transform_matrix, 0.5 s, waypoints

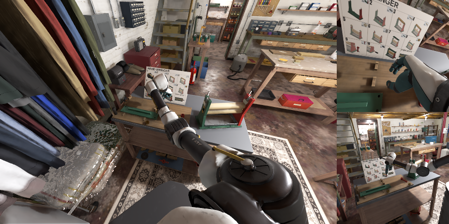R 653 -400 141, 17 22 -96, 33 -93 -15, 27, tips 15 26 124, 23 68 125, 6 68 125, -10 40 66, -21 39 60. Base. Head -35 43. Camera 79 -51 674, 57 -41 -71, -57 -82 2
matrix: 0.928 0.331 0.171 0.653 0.293 -0.931 0.217 -0.400 0.231 -0.151 -0.961 0.141; gripper: 0.027; thumb: 0.015 0.026 0.124; index: 0.023 0.068 0.125; middle: 0.006 0.068 0.125; ring: -0.010 0.040 0.066; little: -0.021 0.039 0.060
base: 0.000 0.000 0.000
head: -0.607 0.758

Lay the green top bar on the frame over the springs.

matrix: 0.713 0.617 0.332 0.716 0.556 -0.787 0.267 -0.240 0.426 -0.006 -0.905 0.079; gripper: 0.028; thumb: 0.015 0.025 0.124
head: -0.606 0.759
